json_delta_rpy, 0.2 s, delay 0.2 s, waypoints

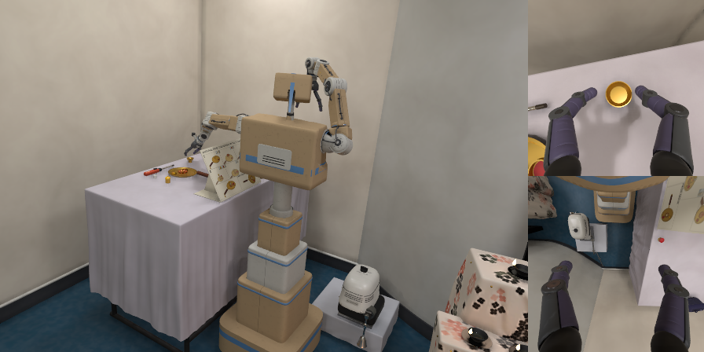R 282 34 1421, 0 0 -100, 0 100 0, 126, tips 0 -74 146, 0 74 147. L 261 894 978, 11 66 -74, 99 -16 0, 57, tips 0 37 146, 0 -37 147. Base. Camera -1725 -909 1765, 81 49 -33, 53 -84 6

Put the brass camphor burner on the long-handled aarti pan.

{"right": {"position": {"x": 0.8, "y": 0.5, "z": -0.3}, "rotation": {"roll": 0.1, "pitch": -0.1, "yaw": 0.0}}, "left": {"position": {"x": 2.4, "y": 1.0, "z": -18.7}, "grip": 0.46, "thumb": {"thumb_x": 0.0, "thumb_y": -0.1, "thumb_z": -0.1}, "index": {"index_x": 0.0, "index_y": -0.9, "index_z": 0.0}}, "base": {"forward": 0.4, "left": -0.1, "turn_left": 0.0}}
